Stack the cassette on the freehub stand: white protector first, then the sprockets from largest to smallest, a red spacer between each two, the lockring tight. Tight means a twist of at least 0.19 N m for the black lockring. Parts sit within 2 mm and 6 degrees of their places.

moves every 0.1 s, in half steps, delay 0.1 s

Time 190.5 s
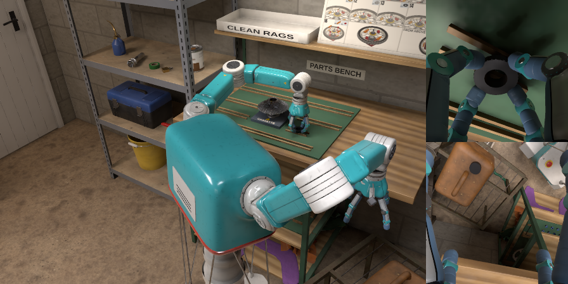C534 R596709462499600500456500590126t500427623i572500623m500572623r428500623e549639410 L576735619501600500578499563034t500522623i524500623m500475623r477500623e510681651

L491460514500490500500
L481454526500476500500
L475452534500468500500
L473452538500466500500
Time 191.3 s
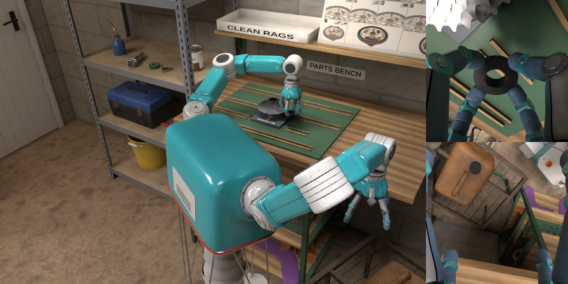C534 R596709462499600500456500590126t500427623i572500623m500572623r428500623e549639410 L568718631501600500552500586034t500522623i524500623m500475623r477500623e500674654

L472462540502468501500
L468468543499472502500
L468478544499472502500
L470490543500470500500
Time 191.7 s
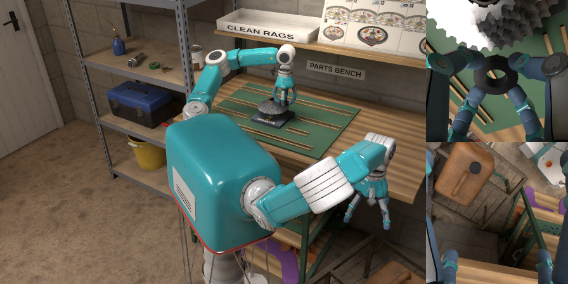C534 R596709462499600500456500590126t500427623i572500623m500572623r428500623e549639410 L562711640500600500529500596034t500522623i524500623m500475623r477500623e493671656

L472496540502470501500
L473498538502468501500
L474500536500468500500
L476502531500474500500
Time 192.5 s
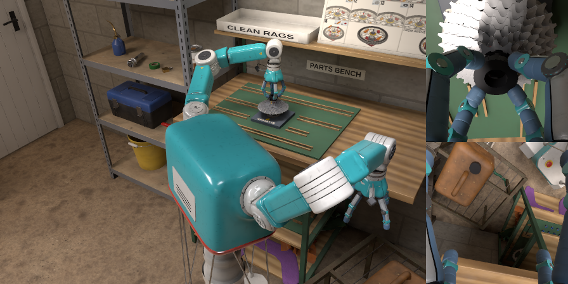C534 R596709462499600500456500590126t500427623i572500623m500572623r428500623e549639410 L553711654500600500493500600034t500522623i524500623m500475623r477500623e482671658

hold
L497502501
L497506501
L497506501
L497504501
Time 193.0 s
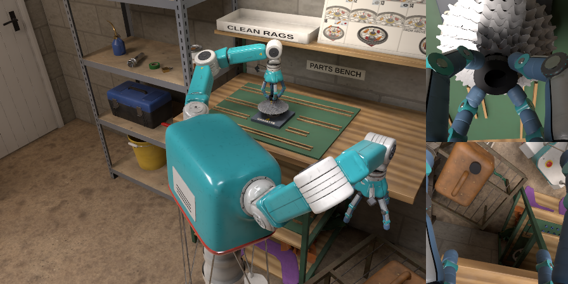C534 R596709462499600500456500590126t500427623i572500623m500572623r428500623e549639410 L553712654500600500493500600034t500522623i524500623m500475623r477500623e482671658

hold
hold
L498498499501542498500t500488495i483500493m500516493r517500493e498496499
L498498499501586498500t500481490i473500485m500527486r527500485
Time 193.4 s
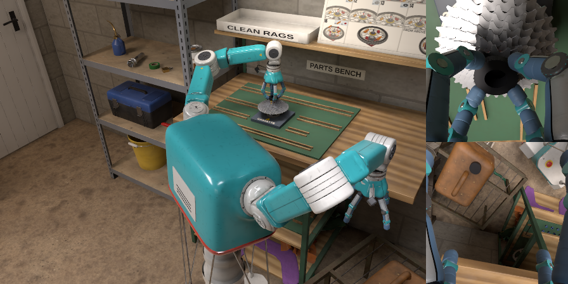C534 R596709462499600500456500590126t500427623i572500623m500572623r428500623e549639410 L553713654500600500493500600034t500522623i524500623m500475623r476500623e481671658

L498498499500602500500t500476485i466500478m500533479r534500478
L498498499499604502500t500476485m500533479
L496498498500604500500t500476486
L496496500498604499500m500533480
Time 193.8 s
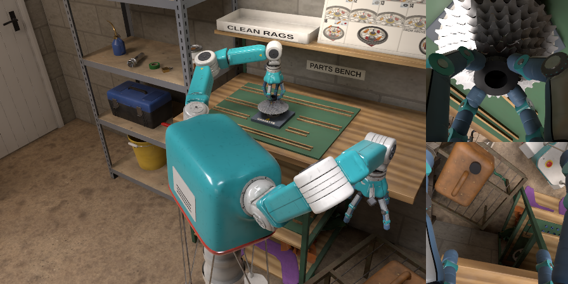C534 R596709462499600500456500590126t500427623i572500623m500572623r428500623e549639410 L553713654500600500559500581032t500521622i523500622m500476622r477500622e482672659

L496496500500604500500
L496498500500604500500e500500500
L496496500500604500500
L496496500500604500500
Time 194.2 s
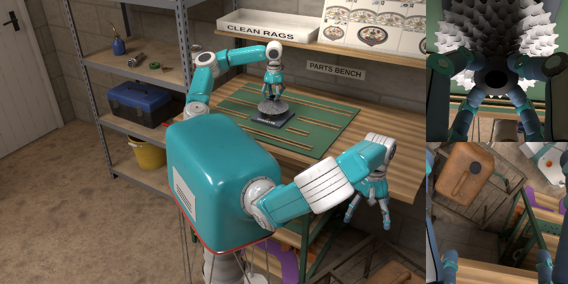C534 R596709462499600500456500590126t500427623i572500623m500572623r428500623e549639410 L553713654500600500599499517032t500521622i523500622m500476622r477500622e482673659

L495496502500604500500
L495496502500604500500
L495496502500604500500
L496496503500604500500
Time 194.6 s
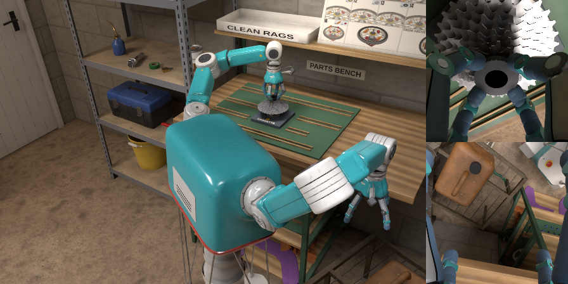C534 R596709462499600500456500590126t500427623i572500623m500572623r428500623e549639410 L553713654501600500582500443032t500522622i523500622m500476622r477500622e482675659

L496496503500604500500e500500500
L496496503500604500500
L496496503500604500500
L496496503500604500500
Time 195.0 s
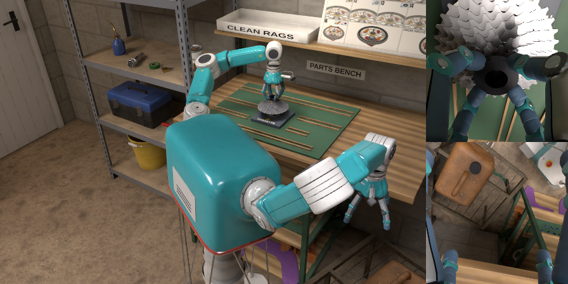C534 R596709462499600500456500590126t500427623i572500623m500572623r428500623e549639410 L553713654501600500519500402032t500522622i523500622m500476622r477500622e482675659

L498496504500604500500
L498496504500604500500
L498496504500602500500
L498496504500602500500e500500500
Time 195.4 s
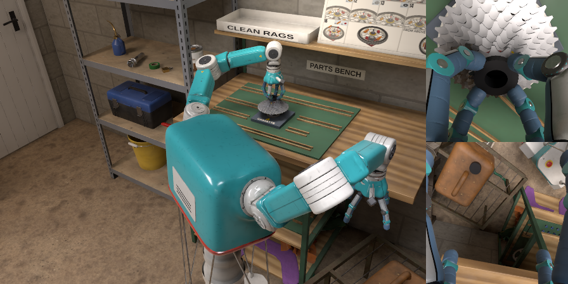C534 R596709462499600500456500590126t500427623i572500623m500572623r428500623e549639410 L553713654500600500445500417032t500522622i523500622m500476622r477500622e483677660

L498496504501604498500
L499496502501596498500
L499496502500560500500
L501496503500522500500
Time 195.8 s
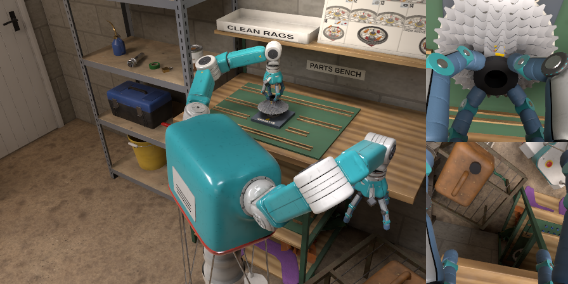C534 R596709462499600500456500590126t500427623i572500623m500572623r428500623e549639410 L553713654501600500403501477032t500521622i523500622m500476622r477500622e482678660

L499496502500504500500
hold
Lt500481491i473500486m500526487r527500486
L499496502500496500500t500493498i490500497m500510497r510500497
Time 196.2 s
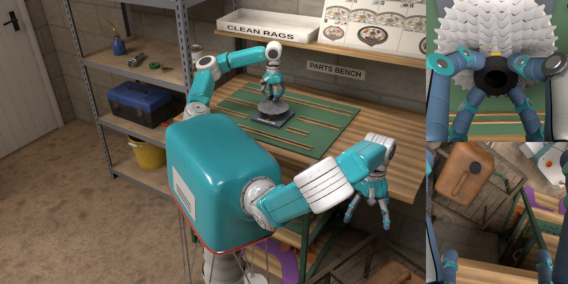C534 R596709462499600500456500590126t500427623i572500623m500572623r428500623e549639410 L553713654500600500401500487032t500521622i523500622m500476622r477500622e483678660

L499496502500492500500t500501500i501500500m500499500r499500500
L499498502500486500500t500502500i502500500m500498500r498500500
L500500500501476498500t500503499i502500499m500497499r497500499
L500498500501444498500t500503500i503500500m500497500r496500500
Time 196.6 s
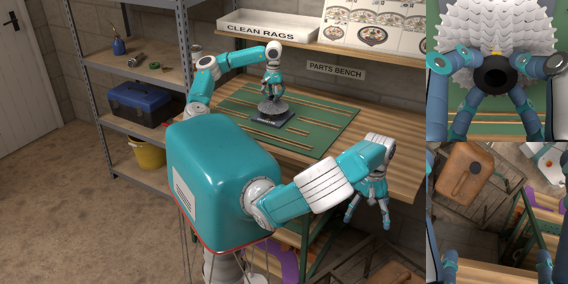C534 R596709462499600500456500590126t500427623i572500623m500572623r428500623e549639410 L553713654500600500402500479037t500524623i526500623m500474622r475500623e483678660

L500498500500410500500t500507500i506500500m500494501r494500501
L500496500500394500500i507500500m500496501r494500501
L498498499500394500500i504500500e501490498
L498498499500394500500t500502500m500499500
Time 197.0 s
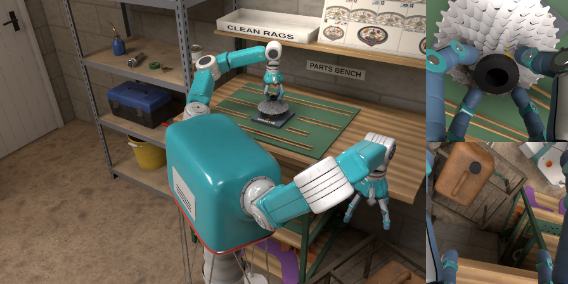C534 R596709462499600500456500590126t500427623i572500623m500572623r428500623e549639410 L553713654501600500435500424048t500531623i532500623m500469623r470500623e483678660

L498496499500394500500m500499500
L498496499500392500500
L498498499500392500500
L498498499502394501500e499488497
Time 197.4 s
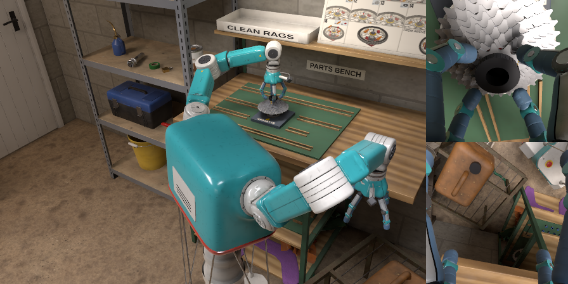C534 R596709462499600500456500590126t500427623i572500623m500572623r428500623e549639410 L553713654501600500509500400050t500532623i532500623m500468623r468500623e482676660

L500498500502394501500
L500496500500392500500
L498498499500392500500
L498498499500394500500
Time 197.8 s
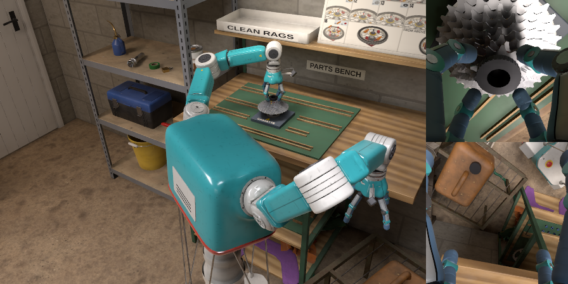C534 R596709462499600500456500590126t500427623i572500623m500572623r428500623e549639410 L553713654500600500578500437050t500532623i532500623m500468623r468500623e482675659

L499496497500394500500
L498496499500392500500
L498498499502392501500
L498498499502394501500e499490497
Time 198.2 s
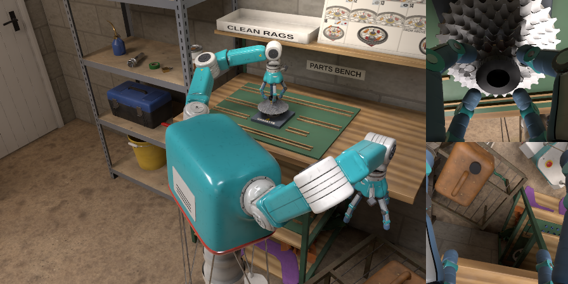C534 R596709462499600500456500590126t500427623i572500623m500572623r428500623e549639410 L553713654500600500599500512050t500532623i532500623m500468623r468500623e482674659

L500498500500394500500
L500496500501392498500
L498498499500392500500
L498498499500394500500
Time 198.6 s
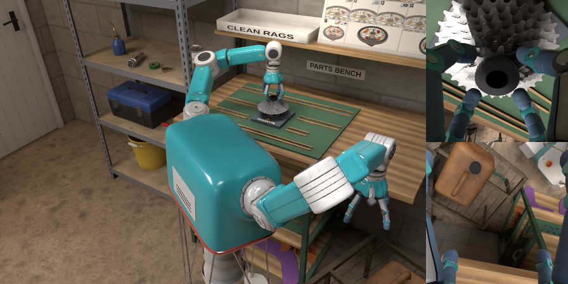C534 R596709462499600500456500590126t500427623i572500623m500572623r428500623e549639410 L553713654501600500561500579050t500532623i532500623m500468623r468500623e481672659

L498496499502394501500
L498496499502392501500e499490497
L500498500500392500500
L500498500500394500500
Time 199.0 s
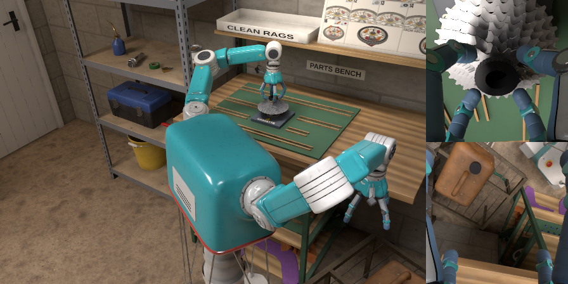C534 R596709462499600500456500590126t500427623i572500623m500572623r428500623e549639410 L553713654500600500485500599050t500532623i532500623m500468623r468500623e481671658

L498498499500400500500
L498498499500438500500
L498496499500478500500
hold
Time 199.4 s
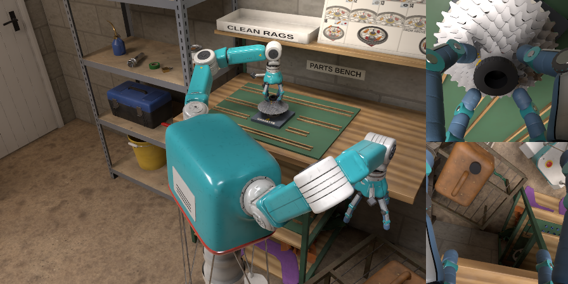C534 R596709462499600500456500590126t500427623i572500623m500572623r428500623e549639410 L553713654500600500434500575050t500532623i532500623m500468623r468500623e481670658

hold
Lt500496500i496500500m500504500r505500500
Li495500500m500505500
Lt500495500i495500500r506500500
Lt500496500i495500500m500505500r506500500
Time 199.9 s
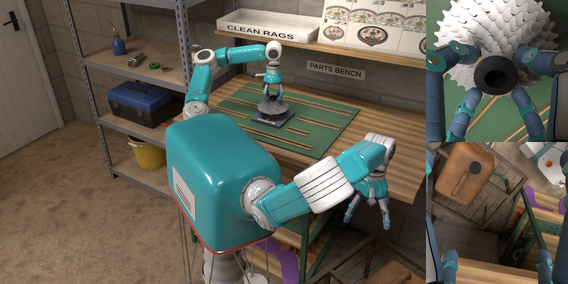C534 R596709462499600500456500590126t500427623i572500623m500572623r428500623e549639410 L553713654500600500434500575045t500529623i530500623m500471623r471500623e481670658

Lt500496500i495500500m500505500r506500500
Lt500496500i495500500m500505500r506500500
Lt500496500i495500500m500499500r501500499
Lt500498500i500500499m500499500r500500499
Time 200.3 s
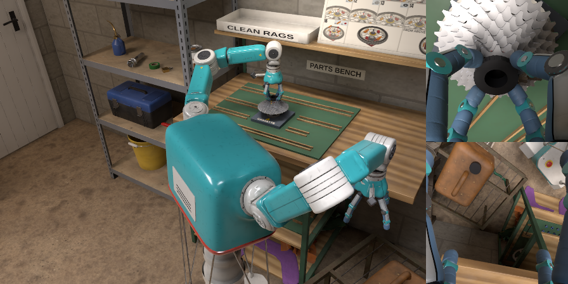C534 R596709462499600500456500590126t500427623i572500623m500572623r428500623e549639410 L553713654500600500434500575036t500524623i525500624m500474624r476500624e481670658

Lt500491496i486500494m500515494r516500493
Lt500483491i474500486m500529485r529500485
L498498499500506500500t500483491i474500486r529500485
L498498499500544500500
L498496499500586500500t500484492i475500487m500526487e500500500
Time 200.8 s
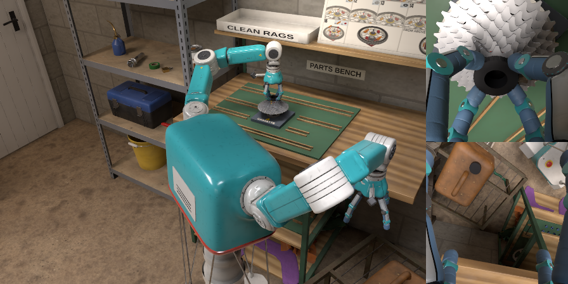C534 R596709462499600500456500590126t500427623i572500623m500572623r428500623e549639410 L553713654500600500439500579033t500522622i523500622m500476623r477500623e481670658

L498496499500606500500
L498496499500608500500t500483491i473500486m500528485r529500484
L498496499500608500500t500484492i475500487m500526487r527500486
L498496499500610500500t500483491i473500486m500528485r529500484
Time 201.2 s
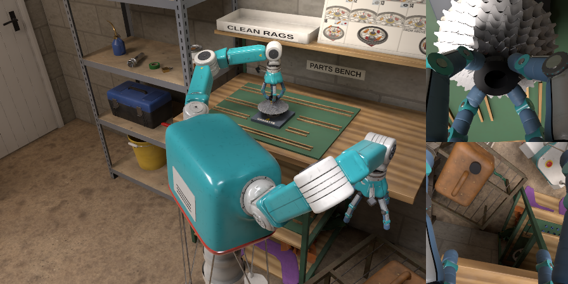C534 R596709462499600500456500590126t500427623i572500623m500572623r428500623e549639410 L553713654500600500511500599033t500522622i523500622m500476623r477500623e481671658

L496496500498610499500t500481489i470499483m500531482r532499481
L496496500498608499500t500478487i468499480m500534479r535499478e497502501
L496496500500608500500t500477487i467499479m500535478r536499477
L496496500500610500500
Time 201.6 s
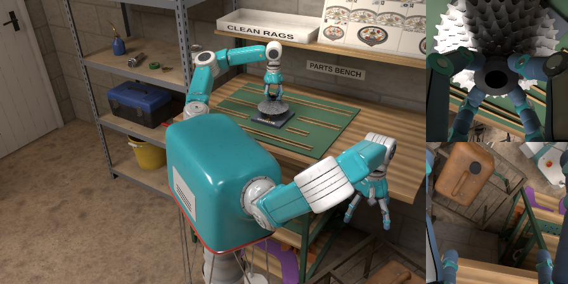C534 R596709462499600500456500590126t500427623i572500623m500572623r428500623e549639410 L553713654501600500580500561032t500522622i523500622m500476622r477500623e481673659

L496496500500610500500i467499479r536499477
L496496500500608500500
L496496500500608500500
L495496502500610500500e500500500
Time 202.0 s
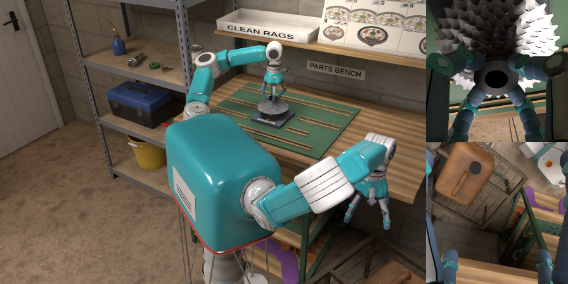C534 R596709462499600500456500590126t500427623i572500623m500572623r428500623e549639410 L553713654500600500599500484032t500522622i523500622m500476622r477500623e482674659

L496496503500610500500
L496496503500608500500
L496496503500608500500
L496496503500610500500
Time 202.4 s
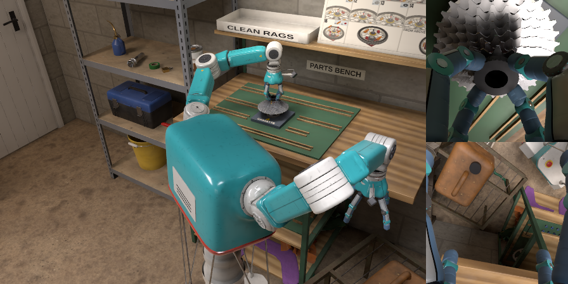C534 R596709462499600500456500590126t500427623i572500623m500572623r428500623e549639410 L553713654500600500556500417032t500522622i523500622m500477622r477500623e482675659

L496496503498608499500
L496496503498608499500e497502501
L498496504500610500500
L498496504501610498500
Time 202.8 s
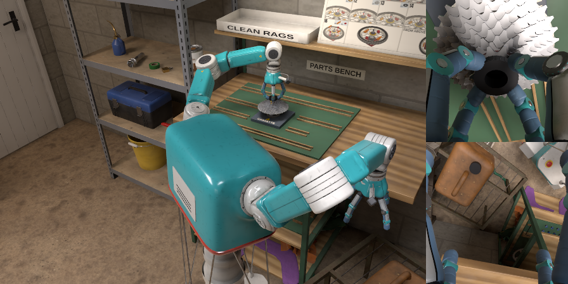C534 R596709462499600500456500590126t500427623i572500623m500572623r428500623e549639410 L553713654500600500478500402032t500522622i523500622m500476622r478500623e482676660

L498496504501608498500
L499496502500608500500
L499496502500610500500
L499494502500602500500e500500500
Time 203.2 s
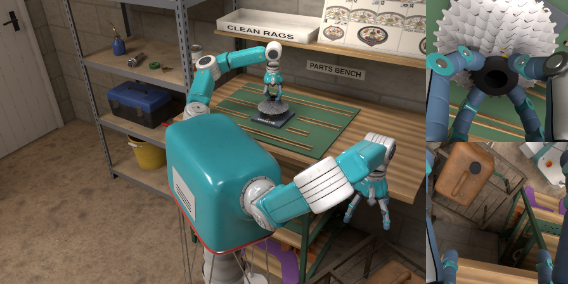C534 R596709462499600500456500590126t500427623i572500623m500572623r428500623e549639410 L553713654500600500414500449032t500522622i523500622m500476622r478500623e483678660

L499494502500564500500t500479489i469499482m499532482r532499481
Lt500477487i466499479m499534478r535499477
Li466499479m499534478r535499477
Li466499479r535499478
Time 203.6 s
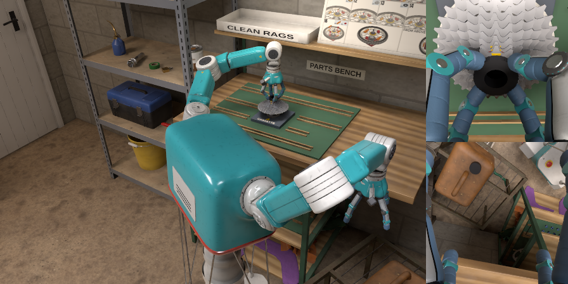C534 R596709462499600500456500590126t500427623i572500623m500572623r428500623e549639410 L553713654500600500401500485032t500522622i523500622m500476622r478500623e483678660

Lt500482491i473499486m499528485r528499485
L499496502500496500500t500494497i490500496m500510496r510500496
L499496502500492500500t500501500i501500500m500499500r499500500
L500496500500486500500t500502500i502500500m500498500r498500500
L500498500500476500500t500503500i502500500m500497500r497500500
L500498500500444500500t500503500i503500500m500497500r497500500
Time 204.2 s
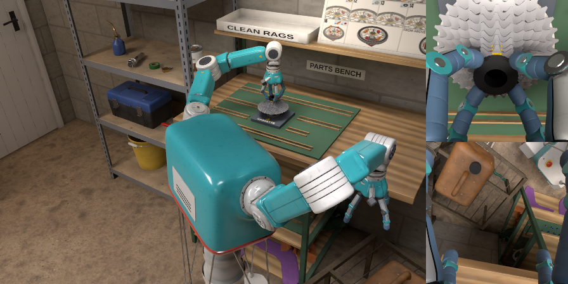C534 R596709462499600500456500590126t500427623i572500623m500572623r428500623e549639410 L553713654500600500402500480037t500524622i526500623m500474623r476500623e483678660

L498496499501410498500t500507500i506500500m500494500r493500500
L498496499503396499500i506500500
L498498499500394500500i504500500m500497500
L498498499500392500500t500501501e501492498
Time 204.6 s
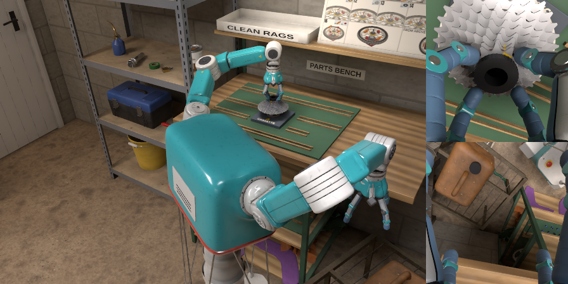C534 R596709462499600500456500590126t500427623i572500623m500572623r428500623e549639410 L553713654501600500428501430048t500531622i531500623m500469623r470500623e482678660

L498498499500392500500
L498496499500394500500
L498498499500394500500
L500498500500392500500
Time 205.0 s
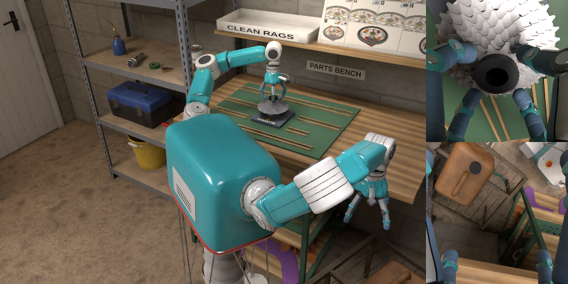C534 R596709462499600500456500590126t500427623i572500623m500572623r428500623e549639410 L553713654500600500500500400050t500532623i532500623m500468623r468500623e482676660

L500498500500392500500t500501500e499488497
L498498499500394500500
L498496499502392501500
L498496499502392501500
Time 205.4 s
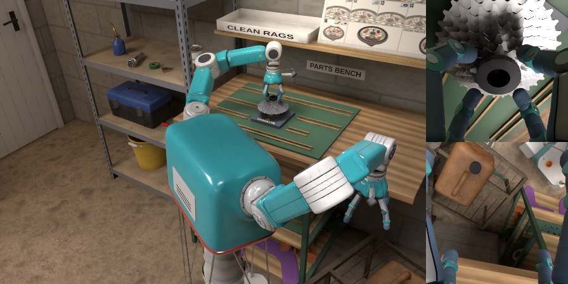C534 R596709462499600500456500590126t500427623i572500623m500572623r428500623e549639410 L553713654500600500572500430050t500532623i532500623m500468623r468500623e482675659

L500496500500394500500
L498498499500394500500
L498498499500392500500
L498498499500392500500
